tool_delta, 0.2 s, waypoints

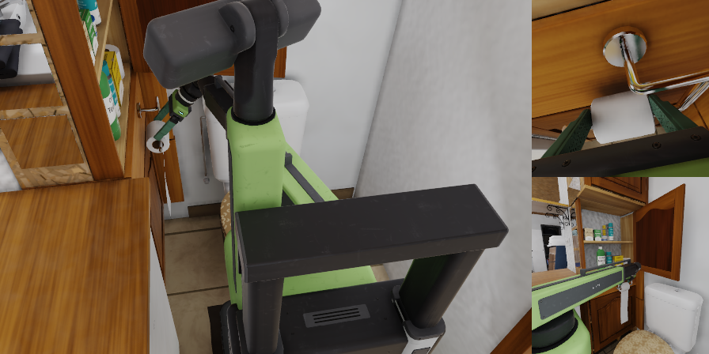R -355 970 1230, -66 74 -12, -18 0 98, 92. Camera 1275, 2 70 71, 100 -3 0

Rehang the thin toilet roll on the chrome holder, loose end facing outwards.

R507500513500497500497
